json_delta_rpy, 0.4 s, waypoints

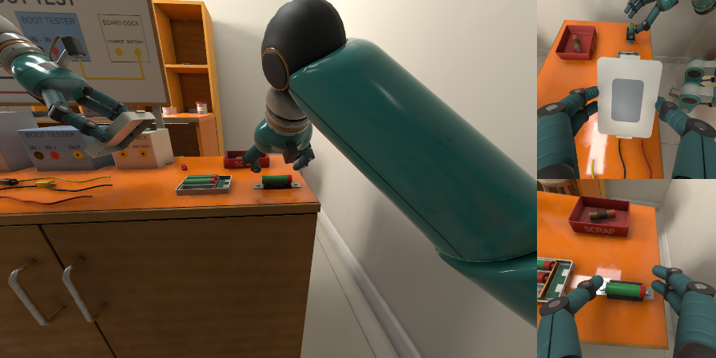R 518 137 50, 68 30 -67, 50 -86 12, 67, tips 0 -41 145, 12 43 147, -12 43 147. L 404 414 122, 29 -64 -71, -91 -41 0, 72, tips 0 45 145, 12 -44 146, -12 -44 147. Base. Camera 171 31 164, 87 31 -38, 34 -94 0

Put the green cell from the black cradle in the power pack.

{"right": {"position": {"x": -1.7, "y": -2.6, "z": -19.3}, "rotation": {"roll": 0.1, "pitch": 0.0, "yaw": -0.9}, "grip": 0.57, "thumb": {"thumb_x": 0.0, "thumb_y": -3.9, "thumb_z": 0.1}, "index": {"index_x": 0.0, "index_y": 0.6, "index_z": -0.9}, "middle": {"middle_x": 0.0, "middle_y": 0.6, "middle_z": -0.9}}, "left": {"position": {"x": 0.0, "y": 0.0, "z": 0.1}, "grip": 0.45, "thumb": {"thumb_x": 0.0, "thumb_y": -36.1, "thumb_z": -8.7}, "index": {"index_x": 0.0, "index_y": 29.9, "index_z": -5.9}, "middle": {"middle_x": 0.0, "middle_y": 31.9, "middle_z": -6.0}}, "base": {"forward": 0.1, "left": 0.1, "turn_left": 0.0}}
